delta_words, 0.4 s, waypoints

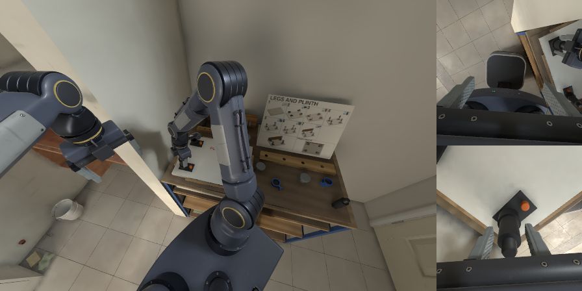R -184 639 398, -12 99 -8, 59 0 -81, 50. L -284 361 213, 0 100 0, 69 0 73, 110. Base. Head -46 52. Camera 727, 0 79 61, 100 0 0

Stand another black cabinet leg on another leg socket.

R up 42 away 2 tipaway 0 L right 0 tipaway 0 B500500500 E500500
